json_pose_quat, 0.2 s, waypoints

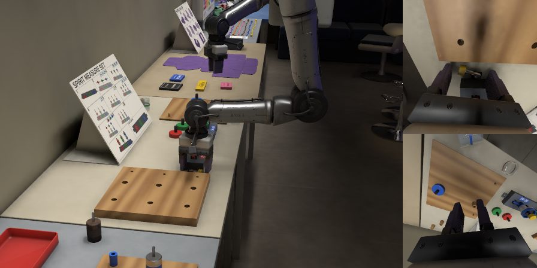R 297 -379 188, 0 0 -100, -58 81 0, 28. L 279 218 29, 0 0 -100, 99 -14 0, 68. Base. Camera 57 1659 701, 13 -92 -36, -99 -15 2
{"right": {"position": [0.297, -0.379, 0.188], "rotation": [0.000, -0.305, 0.952, 0.000], "gripper": 0.028}, "left": {"position": [0.279, 0.218, 0.029], "rotation": [0.001, -0.754, -0.657, 0.000], "gripper": 0.068}, "base": [0.000, 0.000, 0.000]}

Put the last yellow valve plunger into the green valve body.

{"right": {"position": [0.298, -0.379, 0.188]}, "left": {"position": [0.279, 0.218, 0.018], "rotation": [0.001, -0.750, -0.662, -0.001], "gripper": 0.028}}
